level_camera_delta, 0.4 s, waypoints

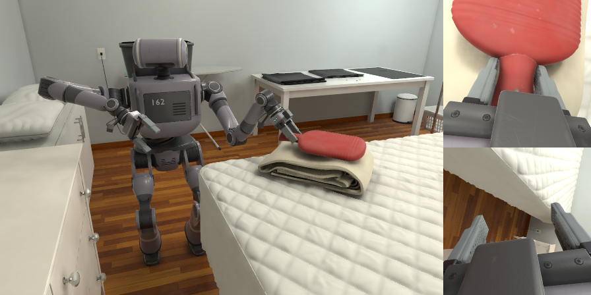R -276 450 1193, 75 53 -41, 46 -85 -26, 94. L 304 475 1279, 60 71 -37, -50 -2 -87, 55. Camera 1418, 0 38 93, 100 1 0

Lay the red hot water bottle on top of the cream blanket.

R500500500 L499510499500500499492
